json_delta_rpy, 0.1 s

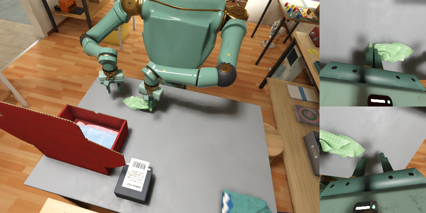R 369 -264 94, 1 -1 -100, 42 -91 1, 40. L 391 -61 77, 4 -1 -100, -23 -97 0, 2. Base. Camera 943 77 784, -61 -10 -79, -23 97 6

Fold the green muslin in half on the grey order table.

{"left": {"position": {"x": -1.0, "y": -2.6, "z": 12.6}, "rotation": {"roll": 0.2, "pitch": -0.5, "yaw": 0.0}, "grip": 0.00}}
